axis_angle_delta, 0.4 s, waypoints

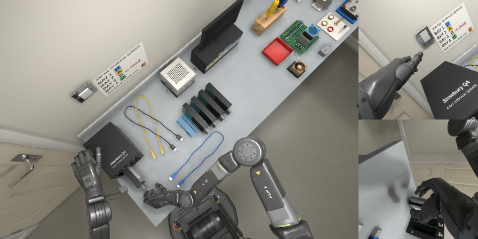R 403 100 57, 70 13 -71, -18 98 0, 40, tips 15 19 124, 24 75 125, 6 74 125, -10 40 66, -22 39 59. L 629 215 208, 53 -9 -85, -85 5 -53, 0, tips 65 -96 80, 23 -80 105, 5 -84 111, -13 -78 106, -32 -69 91. Base. Camera 420 -53 1069, 19 -12 -97, -54 -84 0

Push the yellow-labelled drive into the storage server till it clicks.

right position: 4.2 0.8 0.0; rotation: 0.03 1.00 0.08 1.9; thumb: 0.0 0.0 0.0; index: 0.1 0.1 0.0; middle: 0.0 0.0 0.0; ring: 0.0 0.1 -0.1; little: 0.0 0.0 0.0
left position: 8.3 -2.8 -3.5; rotation: -0.27 0.96 -0.01 11.1; thumb: 0.0 0.0 0.0; index: 0.0 0.0 0.0; middle: 0.0 0.1 0.0; ring: 0.0 0.1 0.0; little: 0.0 0.0 0.0
base: 0.0 0.1 0.0
